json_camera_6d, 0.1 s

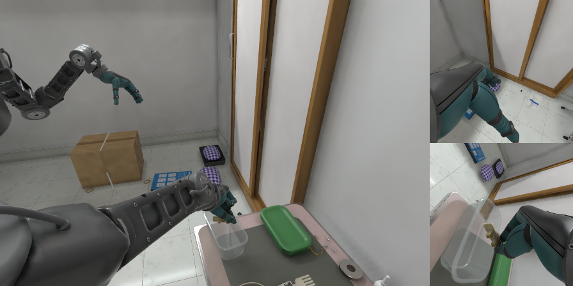R 50 214 619, 59 74 33, -3 -39 92, 0, tips 15 40 124, 17 53 126, 6 44 63, -10 43 56. L -359 -178 903, 37 93 5, -54 26 -80, 96, tips 15 12 123, 21 -106 124, 4 -106 125, -13 -107 122. Base. Camera 572, -2 -88 -47
{"right": {"position": [0.050, 0.214, 0.619], "rotation": [-0.809, 0.550, 0.206, -0.032, -0.392, 0.920], "gripper": 0.000, "thumb": [0.015, 0.040, 0.124], "index": [0.017, 0.053, 0.126], "middle": [0.006, 0.044, 0.063], "ring": [-0.010, 0.043, 0.056]}, "left": {"position": [-0.359, -0.178, 0.903], "rotation": [0.760, -0.270, -0.592, -0.536, 0.255, -0.805], "gripper": 0.096, "thumb": [0.015, 0.012, 0.123], "index": [0.021, -0.106, 0.124], "middle": [0.004, -0.106, 0.125], "ring": [-0.013, -0.107, 0.122]}, "base": [0.000, 0.000, 0.000]}

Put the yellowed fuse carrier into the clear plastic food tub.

{"right": {"position": [0.051, 0.240, 0.636], "rotation": [-0.809, 0.548, 0.213, -0.023, -0.392, 0.920], "gripper": 0.000, "thumb": [0.018, 0.051, 0.121], "index": [0.018, 0.041, 0.121], "middle": [0.006, 0.045, 0.063], "ring": [-0.010, 0.043, 0.056]}, "left": {"position": [-0.360, -0.178, 0.904], "rotation": [0.760, -0.270, -0.592, -0.536, 0.255, -0.805], "gripper": 0.096, "thumb": [0.015, 0.012, 0.123], "index": [0.021, -0.106, 0.124], "middle": [0.004, -0.106, 0.125], "ring": [-0.013, -0.107, 0.122]}, "base": [0.000, 0.000, 0.000]}
